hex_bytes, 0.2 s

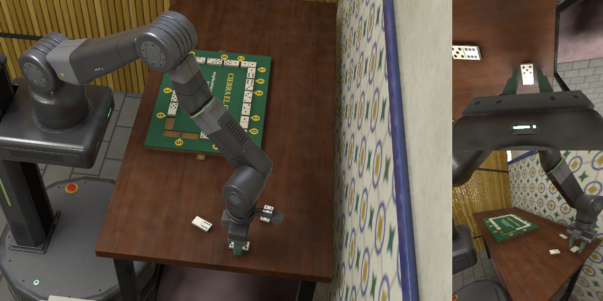R 53 1355 883, 0 100 0, -17 0 -98, 38. Base. Camera 1373, 1 75 66, 100 -1 0

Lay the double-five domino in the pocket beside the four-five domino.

7FF8068018007FD821DCA800800800
